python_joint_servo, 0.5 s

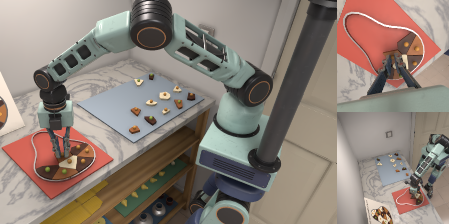R joints -50 54 -34 87 37 50 55, 529 259 42, 0 0 -100, -79 -62 0, 12. Torso joints 425. Base. Camera -31 780 719, 29 -77 -56, -90 -42 10
arm.servo_j([-0.868, 0.951, -0.593, 1.518, 0.639, 0.870, 0.952])
arm.gripper.move(0.012)
torso.move(0.425)
base.move(0.000, 0.000, 0.000)

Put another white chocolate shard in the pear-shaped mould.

arm.servo_j([-0.869, 0.947, -0.594, 1.520, 0.637, 0.872, 0.953])
arm.gripper.move(0.027)
